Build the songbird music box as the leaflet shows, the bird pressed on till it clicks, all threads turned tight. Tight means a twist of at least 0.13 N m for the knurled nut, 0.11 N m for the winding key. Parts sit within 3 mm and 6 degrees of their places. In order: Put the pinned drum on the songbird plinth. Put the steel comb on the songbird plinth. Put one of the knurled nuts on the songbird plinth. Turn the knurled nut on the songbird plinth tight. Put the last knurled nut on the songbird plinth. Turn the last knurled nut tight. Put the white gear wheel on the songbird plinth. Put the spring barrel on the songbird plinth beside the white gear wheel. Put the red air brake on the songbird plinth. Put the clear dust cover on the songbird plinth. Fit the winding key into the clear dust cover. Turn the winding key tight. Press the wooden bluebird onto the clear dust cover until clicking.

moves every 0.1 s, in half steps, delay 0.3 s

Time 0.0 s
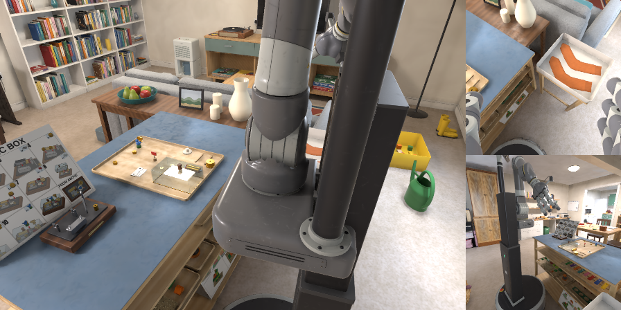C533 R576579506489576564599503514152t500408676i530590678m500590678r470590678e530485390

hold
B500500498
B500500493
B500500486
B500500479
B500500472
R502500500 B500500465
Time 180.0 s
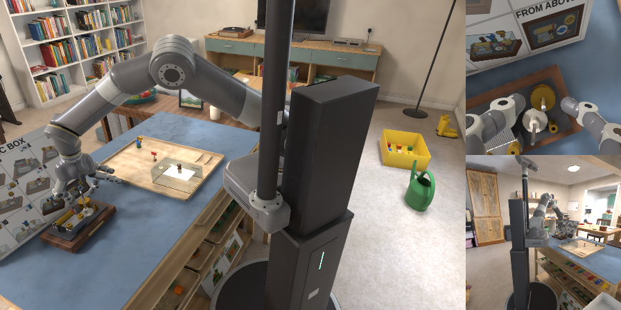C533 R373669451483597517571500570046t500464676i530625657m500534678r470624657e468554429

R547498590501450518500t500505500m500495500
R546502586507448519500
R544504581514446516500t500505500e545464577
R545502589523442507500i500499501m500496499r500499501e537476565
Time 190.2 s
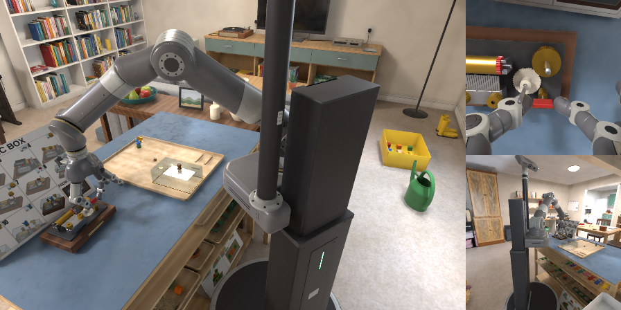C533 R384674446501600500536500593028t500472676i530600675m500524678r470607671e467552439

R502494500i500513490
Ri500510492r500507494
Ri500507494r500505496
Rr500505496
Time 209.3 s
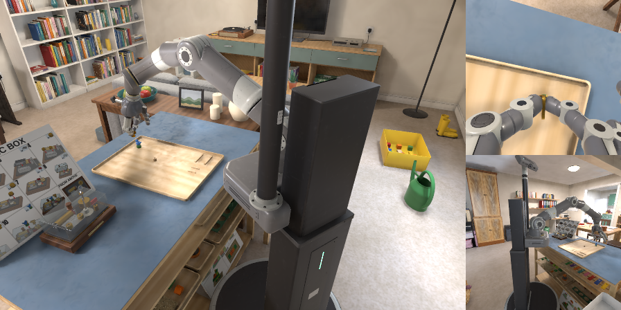C533 R384670562476596513523493597000t500488675i530600674m500510678r470598675e473566501

R490482384519460505500
R490484382516458500500
R487484381514456496500
R487484381511454492500
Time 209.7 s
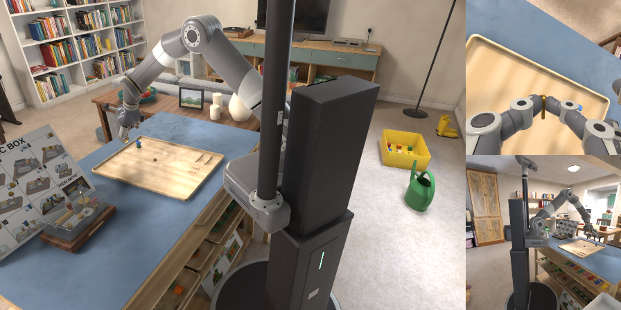C533 R382666540462590520500478598000t500488675i530596676m500510678r470596676e480549490

R487484381511452492500
R488484383511454492500
R485482381509454493500
R485482381505454489500
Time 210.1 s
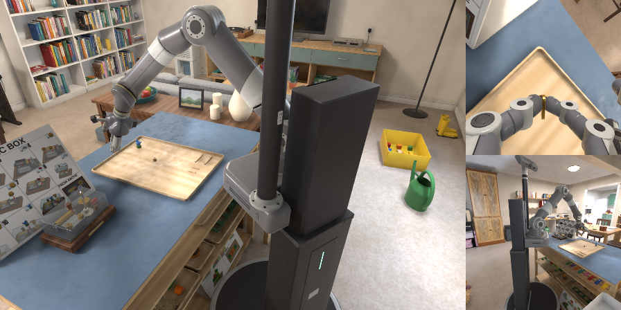C533 R379663514458590516467469589000t500488675i530596676m500510678r470596676e482541480

R486484385499454480500
R484482385492456473500
R482484383488458469500
R482488387486460472500
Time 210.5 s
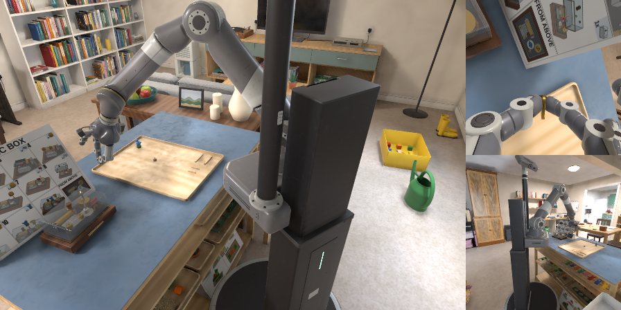C533 R376659487461592507436467569000t500488675i530596676m500510678r470596676e484538473

R485492395487468478500
R488500415490476485500
R492514443495484493500
R496520470498492498500
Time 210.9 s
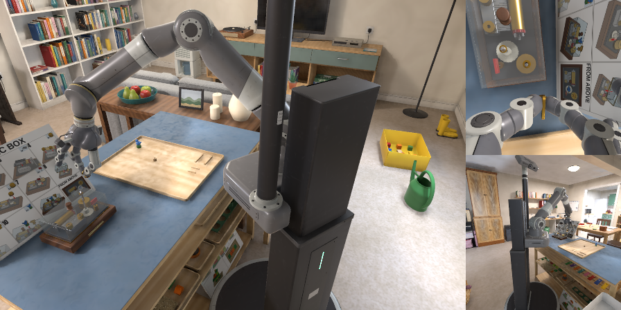C533 R373656462481598491413487547000t500488675i530596676m500510678r470596676e477544473

hold
R502502498
hold
hold
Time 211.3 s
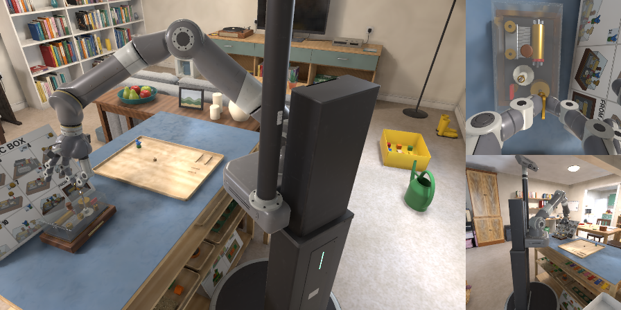C533 R372659451487598486408493538000t500488675i530596676m500510678r470596676e470550471

R500502500
R500506500
R500508500
R500508500
R502508500
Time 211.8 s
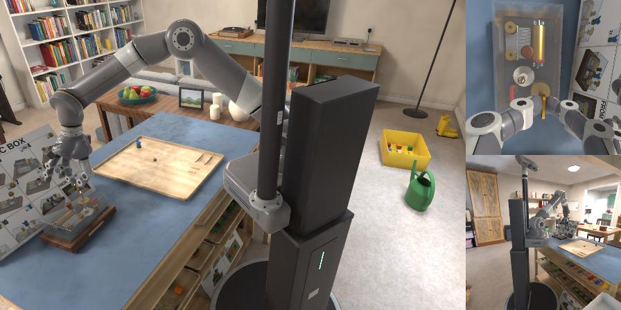C533 R372659451487598486408493538000t500488675i530596676m500510678r470596676e470550471

R502508500
hold
R500502502
hold
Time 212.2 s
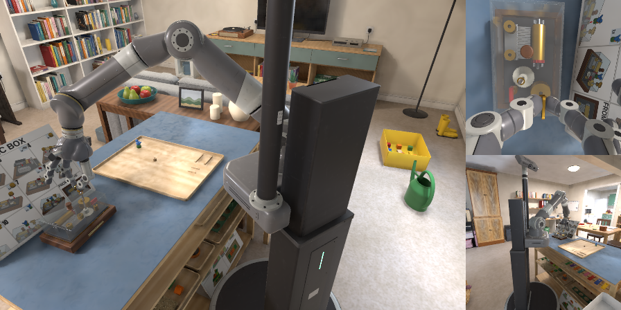C533 R372661451487598486408493538000t500488675i530596676m500510678r470596676e470551471

hold
R500504500
R502506500
R502504500500504502500
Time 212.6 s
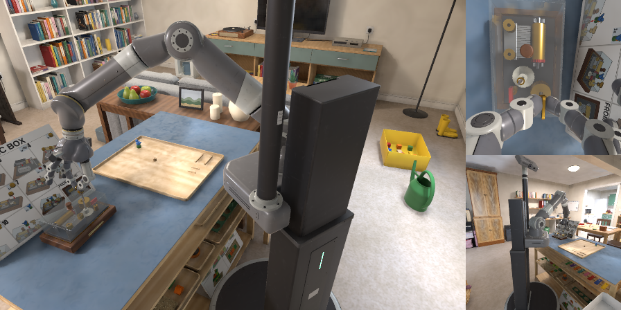C533 R372662451487598486408493538000t500488675i530596676m500510678r470596676e470551471

R500500500500510502500
R500498500500532500500
R500498500500554500500
R500498500502562500500
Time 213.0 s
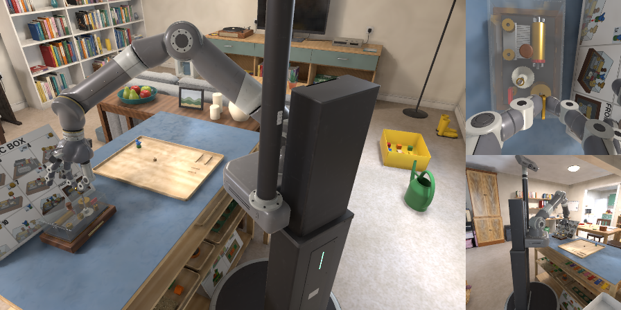C533 R372663451486598486408493539000t500488675i530596676m500510678r470596676e470551471

R500498500500558500500t500506498i500499500m500490496r500499500
R500498500500536500500t500502499m500496499
Rt500499500i500501500m500501500r500501500
Rt500498500i500501500m500502500r500501500
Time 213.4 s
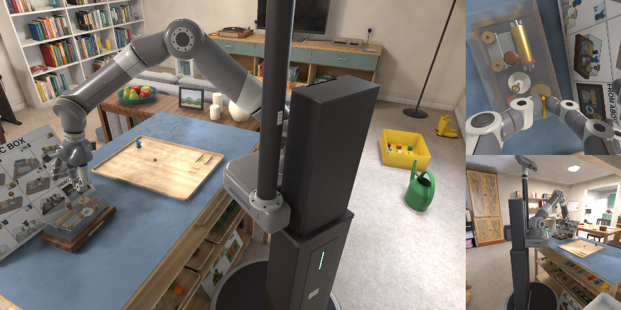C533 R372663451482598492427493568000t500488675i530596676m500510678r470596676e471548465

R500500500500500500500t500497500m500503500
Rt500496500m500504500
Rt500487500i500514492m500512500r500514492
Rt500483500i500519489m500517500r500517490
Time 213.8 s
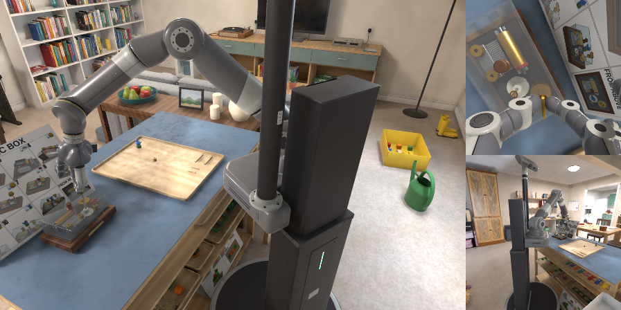C533 R372662451481598495439493579003t500486676i530596676m500512678r470596676e471547462

Ri500523486r500517490
Ri500517488r500516489
Ri500510492r500513490
Ri500505496
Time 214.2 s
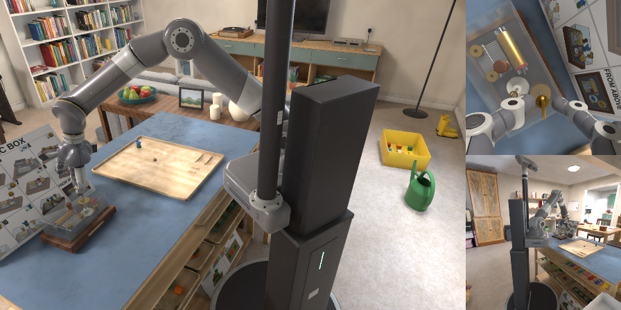C533 R372662451481598495439493579027t500474676i530609668m500524678r470608669e471547462

Ri500505496r500505496
R503500504r500504496
R503502506502494500500i500502498
R503500504508462499500r500502498
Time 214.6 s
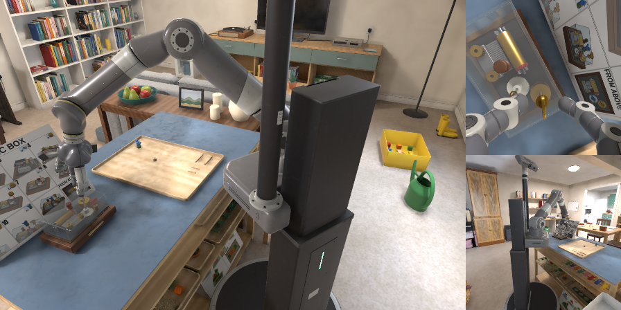C533 R372662451481598495439493579039t500468676i530621660m500530678r470621660e471547462

R500500500514430498500i500502498
R498500500516416498500i500503497
R498500500516412496500
R500498500514412496500
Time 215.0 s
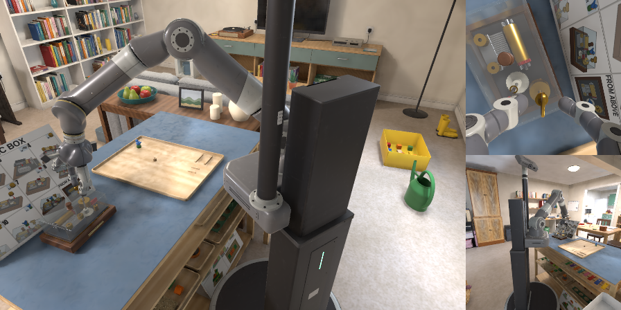C533 R372663451483598495424490565039t500468676i530622659m500530678r470625657e471547463

R500500498512412496500
R500500500512412496500
R500500500511412494500
R500500500509412495500e486522518
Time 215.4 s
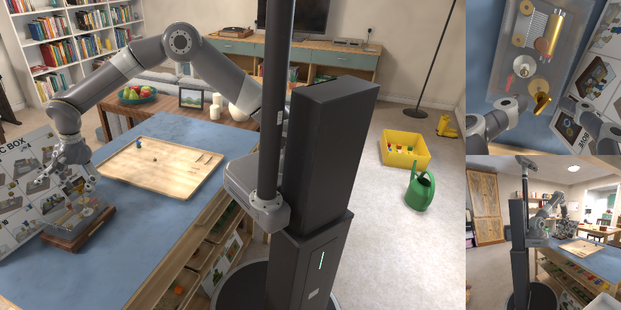C533 R372663451488599496401488502039t500468676i530622659m500530678r470625657e469551467

R500500498507412495500
R500500500507412495500
R500500498507412495500t500504500i500503498m500495500
R500500498505412493500t500512500m500487500
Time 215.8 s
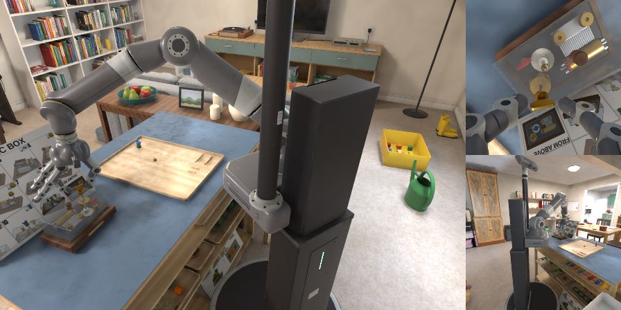C533 R372663451494600498422494438039t500468676i530622659m500530678r470625657e466555471

R498500500503420494500t500512500
R498500500501450496500t500502499m500498499
Rt500502499i500498502m500496498r500497502
Rt500508498i500493506m500489496r500493506
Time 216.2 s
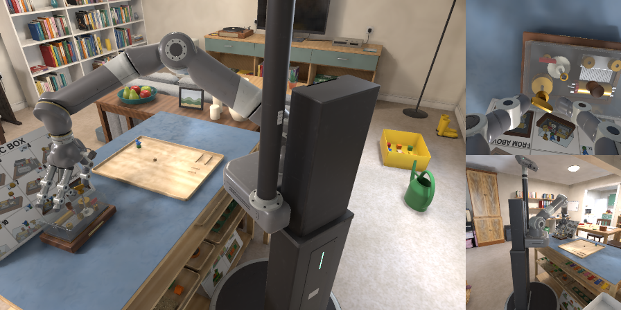C533 R372663451499600499477499403027t500473676i530624658m500523679r470625657e464559473

Rt500511497m500484495r500493506
Ri500492506r500492506
R502500500500516500500t500506498i500492506m500494498r500492506
R500500502500554500500t500501500i500492506m500500501r500492506
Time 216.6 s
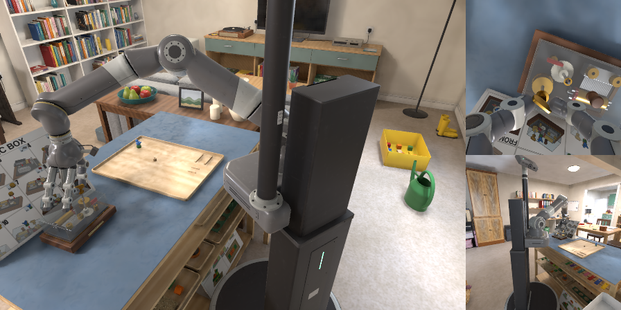C533 R372663451500600500491500400014t500478675i530621660m500515676r470621660e463561473

R500498502500586500500t500501500i500492505m500500501r500492505
R500498500500600500500t500502500i500492505m500498500r500492505
R500500500500600500500i500492505r500492505
R500500500500600500500i500492505r500492505e502494486
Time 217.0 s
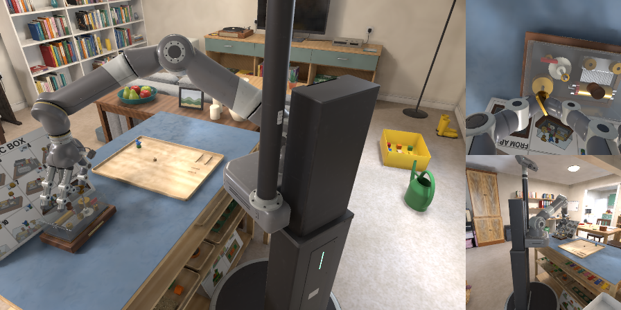C533 R372663451500600500464500407005t500483674i530612667m500511676r470612667e463561472

R500500502500600500500t500502500i500493504r500492504
R500500502500600500500t500501500i500497501m500499500r500496502
R500500500500600500500i500501499m500500501r500501499
R502500500500598500500t500500501i500506496m500501501r500507496
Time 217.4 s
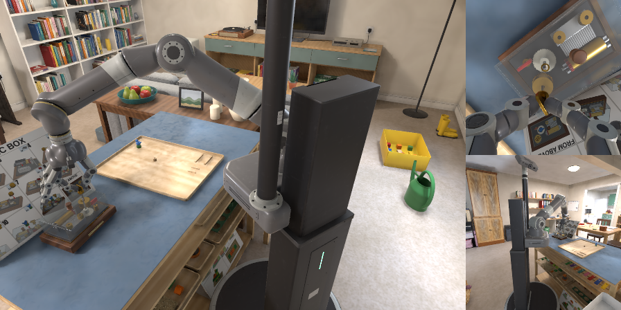C533 R372663451500600500409500458005t500483674i530602673m500511676r470603673e463559468

R502500502500598500500t500499501i500509495r500510495
R500500500500600500500i500510494m500501500r500511494
R500500502500600500500t500499500i500510494r500510494
R502500502500600500500i500509494m500501500r500508494
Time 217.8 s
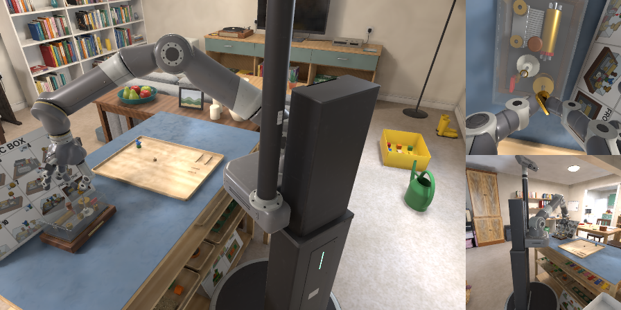C533 R372663451500600500405500532007t500483675i530603672m500513677r470603672e463558463

R502500500500600500500i500507495r500507495
R500500500500598500500i500506496r500506495
R500500500500566500500i500502499r500501499
R500500500502488500500i500497502r500497502
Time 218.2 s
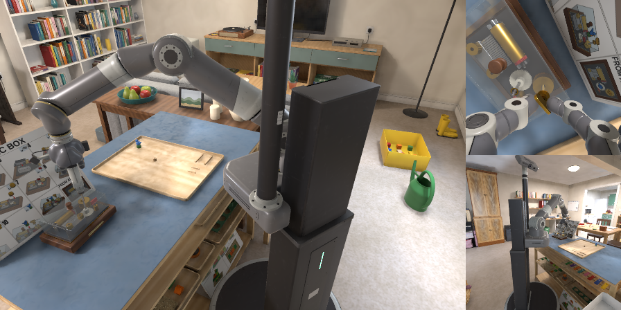C533 R372663451500600500455500589010t500481676i530615665m500514678r470615665e463556458

R500500502502422500500t500499500i500496503m500501500r500501499e500502526
R500498500500398500500t500497500m500503500
R500498500498398500500t500488500i500504497m500512500r500505496
R500500498500398500500t500488500i500507495m500513500r500505496
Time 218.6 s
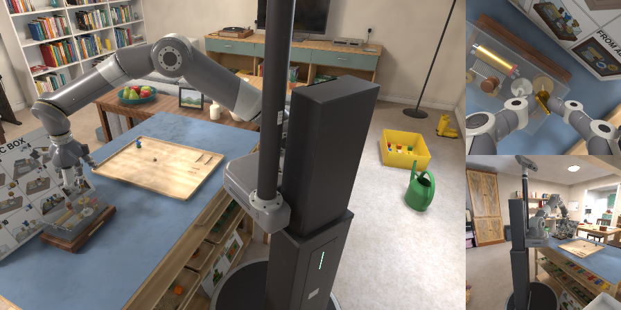C533 R372663451500600500473500596010t500481675i530616664m500515678r470613667e463556455

R500500498500398500500i500507494m500511500r500505496
R500500500500398500500i500505495r500512490
R500500500500398500500i500504496
R500500500500398500500i500503497r500509492
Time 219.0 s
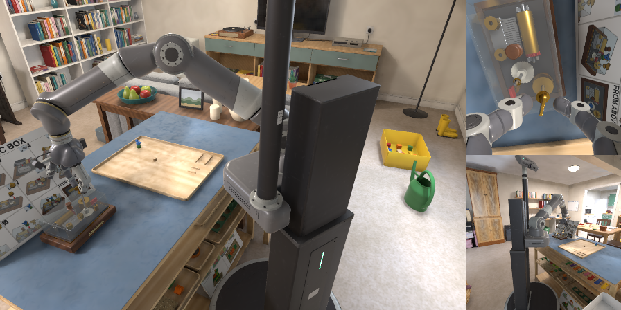C533 R372663451500600500412500548030t500472676i530620661m500525678r470614666e463557461

R500500500500398500500i500503497
R502500500500398500500i500503497r500501499
R502500500500400500500i500503497
R502500500500398500500i500503497
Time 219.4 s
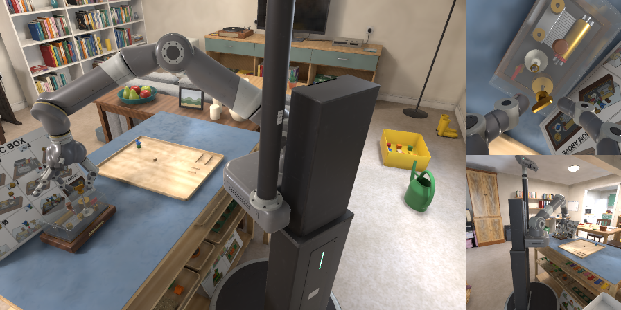C533 R372663451500600500404500472037t500469676i530620661m500529678r470624658e463558466

R502500500500398500500t500506500i500507494m500494500
R500498500500398500500t500511500m500489500
R500500500502432500500t500511500m500489500
R500500500502512500500t500503499i500503497m500495499r500499501
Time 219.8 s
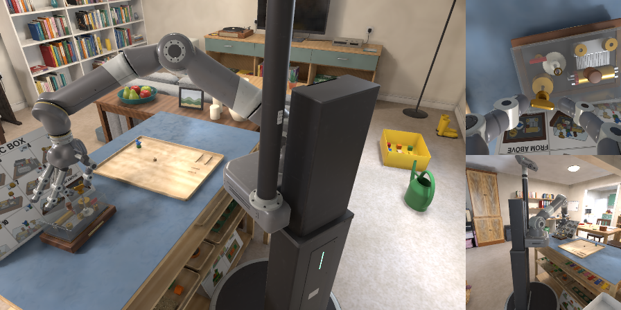C533 R372663451500600500452500412037t500469676i530617664m500529678r470625657e463559471

R500500498500578500500t500510496i500498502m500485494r500496504
R500500500500600500500t500515493i500493506m500477489r500493506
R500498500500602500500t500519493i500493506m500474488r500492507e500496488
R500498502500604500500i500492506m500481491r500490508
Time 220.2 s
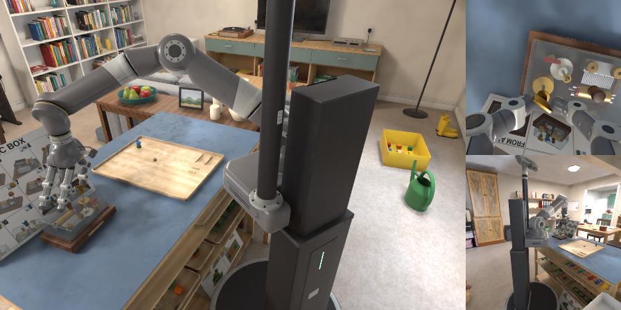C533 R372663451500600500471500404019t500477676i530624658m500519677r470625657e463560472

R500498502498604500500t500512496i500492506m500485494r500492506
R500496502500602500500t500510497i500492506m500487495r500493505
R500498502500602500500t500508498i500492505m500489496
R500498502500602500500t500507498i500492505m500490497r500497502
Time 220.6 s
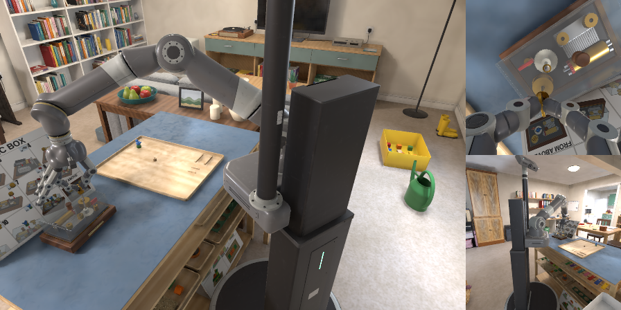C533 R372663451500600500412500453000t500486672i530616665m500508673r470615666e463559469

R502498502500602500500t500505499m500494499r500498501
R502500502500602500500t500502500i500493504m500497500r500497502
R502500502500600500500t500501500m500500501
R502502502500602500500t500499501m500501501r500497501
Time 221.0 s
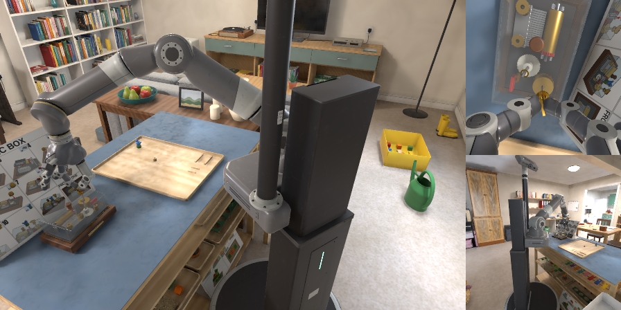C533 R372663451500600500404500530000t500486674i530606671m500509675r470609670e463558464

R502502500500602500500t500498501i500499500m500503501r500502499
R502500500500602500500i500503498m500503501r500504497
R502500500500586500500t500498500i500508495r500504497
R500500500502546500500t500498500i500511494m500502500r500508494
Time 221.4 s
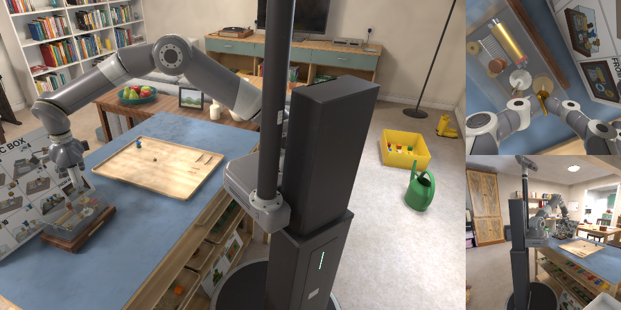C533 R372663451500600500453500588003t500485675i530601674m500511676r470605672e463556459

Ri500511493r500512491
Ri500509494m500501500r500514490
Rt500501500i500506495m500499500r500510492
R500500500500494502500t500501500i500505496m500499500r500505496
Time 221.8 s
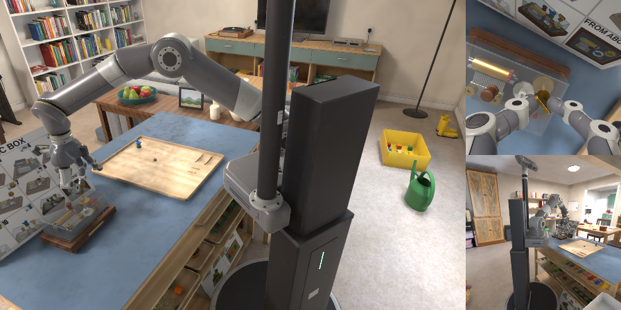C533 R372663451500600500502500600009t500482675i530610669m500515677r470608670e463556454

R500500500500480500500t500496500i500505496m500504500r500504496
R500500502500458500500t500489501i500507494m500511501r500505496
R500500502498430500500t500487501i500507494m500514501r500505495
R500498500500410500500
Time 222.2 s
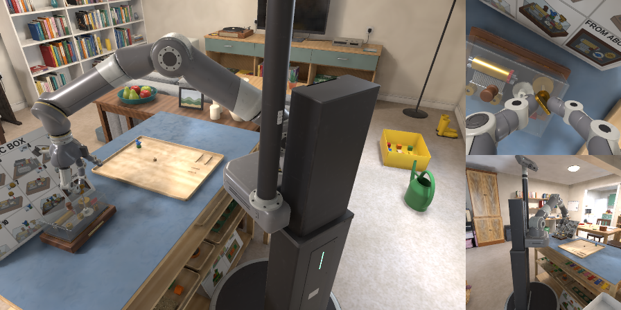C533 R372663451500600500497500600009t500482675i530617663m500515677r470620662e463556454

R500500498500402500500t500494500
R500500498500402500500r500501499
R500500500500404500500m500501500
R500500500500404500500
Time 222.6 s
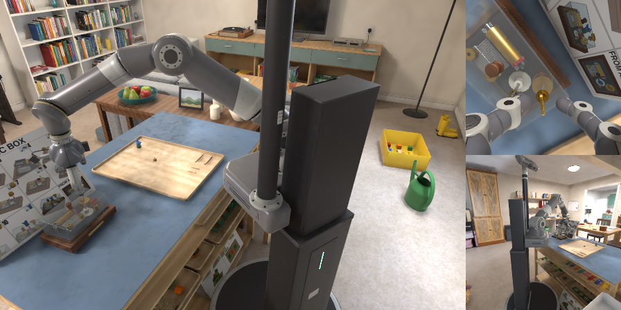C533 R372663451500600500444500583034t500470676i530624658m500528678r470624657e463556458

R500500500500404500500
R500500498500402498500e498512529
R502500500500402498500
R500500502500404500500
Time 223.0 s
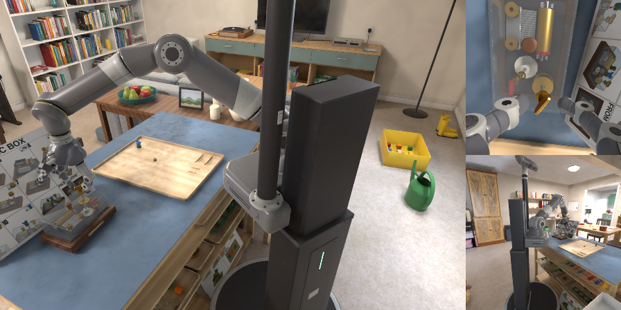C533 R372663451500600500403499523037t500469676i530624657m500529678r470625656e463557463

R502500500500404500500
R502500498500404500500
R500500500500404500500
R500498500500402500500t500507500m500493500
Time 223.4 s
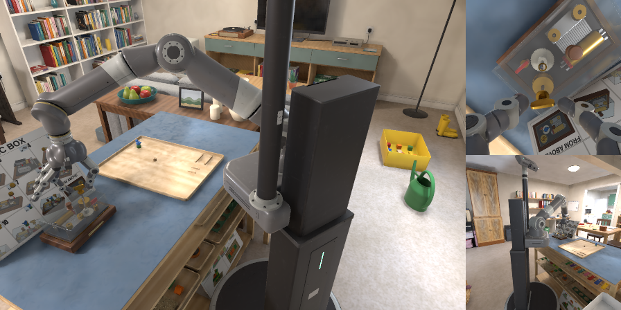C533 R372663451500600500414500450037t500469676i530624657m500529678r470625657e463559468

R502498500500404500500t500513500m500488500
R502500500500436500500t500506500m500495500
R500500500500514500500t500508497i500497502m500489496r500497503
R500500500500578500500t500504500i500501500m500496500r500500501
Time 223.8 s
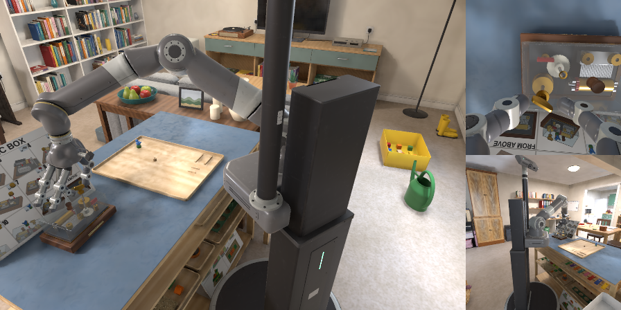C533 R372663451500600500471500404032t500471676i530624657m500527678r470625657e463560472

R500500500500600500500t500507498i500498502m500489497r500498502
R500500500500602500500t500514495i500496504m500481493r500494505
R500498500500602500500t500518492i500493506m500474487r500491507
R500498500500604500500t500513495i500492506m500482492r500492506
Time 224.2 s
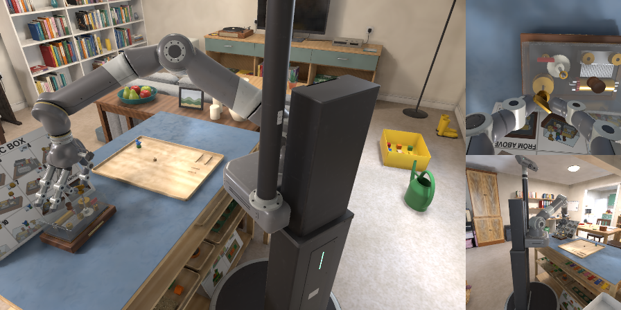C533 R372663451500600500453500412015t500479675i530624658m500517677r470625657e463560472

R500498502500604500500t500508498i500492506m500489496r500495504e500496488
R500496502500602500500t500505499i500492506m500494498r500498502
R500498502500602500500t500503500i500492505m500497500r500499500
R500498502500602502500t500501500i500492505m500499500
